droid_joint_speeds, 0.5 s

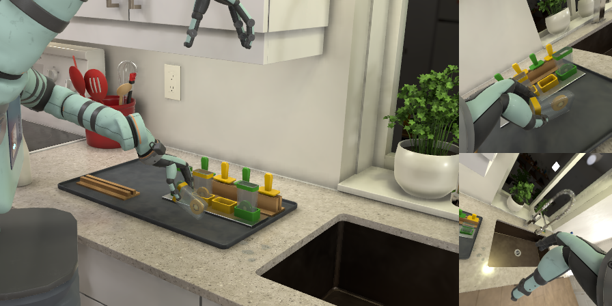R joints 137 44 -92 100 -106 93 -124, 405 14 463, 0 0 -100, 100 0 0, 81, tips 13 -10 103, 18 89 104, 3 90 105. L joints 11 72 -35 126 42 -76 127, 405 334 66, 21 -27 -94, -79 -62 0, 21, tips 13 -21 104, 17 -54 105, 4 -55 105. Torso joints 382. Base. Camera 174 -921 563, 25 92 -29, 97 -26 2

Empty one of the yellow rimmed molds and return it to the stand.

[0.00, 0.00, 0.00, 0.00, 0.00, 0.00, 0.00, 0.00, 0.000, 0.000, 0.000, 0.000, 0.000, 0.000, 0.000, 0.000, 0.000, -0.55, -0.14, 0.25, -0.25, -0.87, 1.13, 0.09, 0.92, 0.000, 0.000, 0.000, 0.000, 0.000, 0.000, 0.000, 0.000, 0.000, 0.000, 0.000, 0.000, 0.000]
